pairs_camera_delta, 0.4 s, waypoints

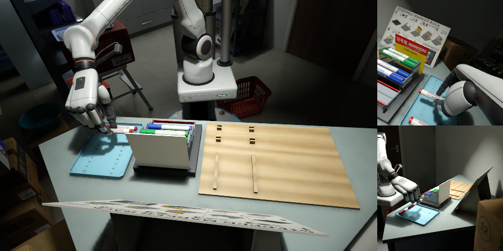R -255 8 771, 31 77 56, -15 62 -77, 0, tips 21 51 176, 23 83 178, 9 62 97, -14 58 86, -30 57 77. Base. Camera 593, -7 -72 -69

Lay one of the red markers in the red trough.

position x=+90 y=-54 z=+14 rotation rx=-13.0 ry=-0.9 rz=+1.6 grip=-1 thumb thumb_x=+0 thumb_y=+5 thumb_z=-1 index index_x=+1 index_y=-6 index_z=-2 middle middle_x=+0 middle_y=+1 middle_z=-4 ring ring_x=+0 ring_y=+1 ring_z=-4 little little_x=+0 little_y=+1 little_z=-2 | base forward=+0 left=+0 turn_left=+0.0
